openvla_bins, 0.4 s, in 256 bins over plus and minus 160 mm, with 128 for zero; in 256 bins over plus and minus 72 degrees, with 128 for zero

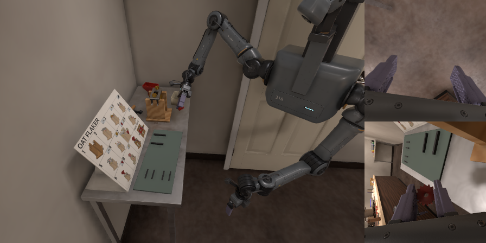R -14 -90 1158, -25 90 -36, -30 28 91, 31. L 274 436 1004, -5 77 63, 86 -29 41, 94. Base. Camera 1623, 0 -78 -63

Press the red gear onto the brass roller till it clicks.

123 75 179 107 170 123 49 128 128 128 128 128 128 255 128 128 128
